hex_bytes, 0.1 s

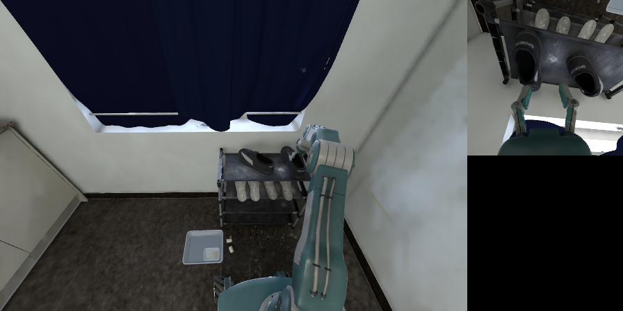R 356 644 693, -2 95 30, -97 6 -24, 44. Base. Head -6 43. Camera 1488, 0 68 73, 100 0 0

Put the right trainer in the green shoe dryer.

77E7A68B678571F8D25FC800800800800800
